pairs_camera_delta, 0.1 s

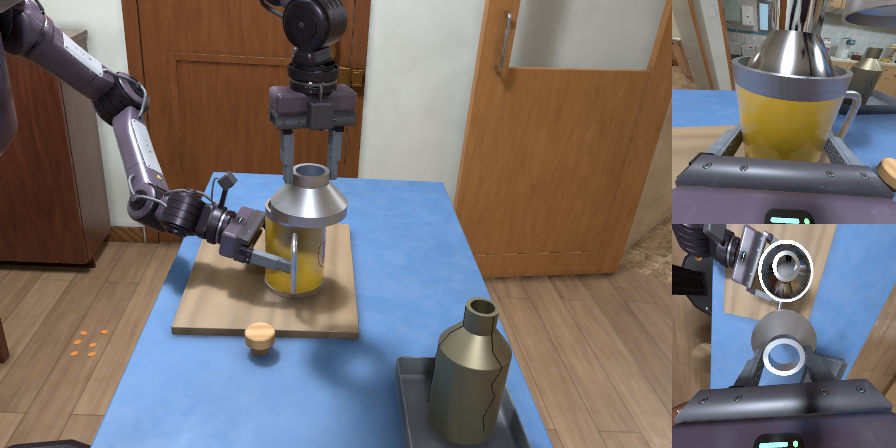R -37 -75 871, -5 89 46, 95 -10 31, 55. L -71 46 1062, 95 30 -3, -17 44 -88, 102. Base. Camera 613, 5 -89 -46

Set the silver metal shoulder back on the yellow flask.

R: position x=-7 y=-42 z=+23 rotation rx=+0.5 ry=-8.0 rz=-4.1 grip=-10 | L: position x=+0 y=+0 z=+0 rotation rx=+0.0 ry=-0.1 rz=+0.1 grip=-10 | base forward=+0 left=+0 turn_left=+0.0
